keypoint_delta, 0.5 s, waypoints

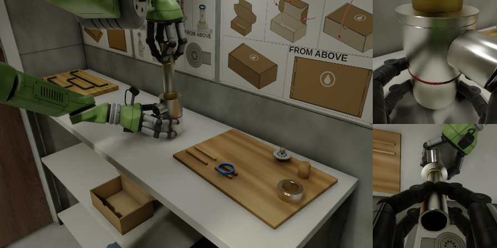R -58 198 801, 1 100 2, -75 0 66, 0, tips 19 -7 145, 18 7 145, -18 10 145, -18 -12 146. L -56 394 802, 95 26 18, 18 1 -98, 56, tips 18 36 146, 18 -36 146, -18 -36 146, -18 38 146. Base. Camera 426, -1 45 89, 100 3 0

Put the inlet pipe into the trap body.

R501512500500500500500500500t499511495i500481490m500479490r500523489 L500501500497498514502498485t500469490i501548478m501548479r501453483 B500500500
